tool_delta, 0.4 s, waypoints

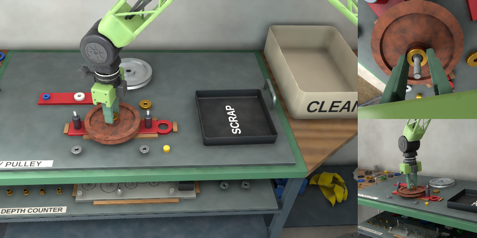R -155 716 759, 0 100 0, 24 0 97, 32. Camera 775, 3 68 73, 100 -4 0

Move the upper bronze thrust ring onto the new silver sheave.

R500503444500500500468
